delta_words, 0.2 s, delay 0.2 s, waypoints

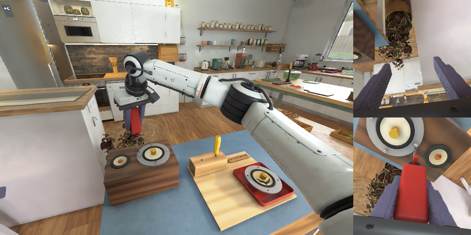R -177 280 491, -25 93 27, -73 0 -68, 42. L -446 292 188, -20 64 74, -97 0 -26, 80. Base. Camera 599, 0 45 89, 100 0 0

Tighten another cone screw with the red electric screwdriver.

R left 2 down 14 tipaway 0 close 10 L right 0 cw 1 B499500500
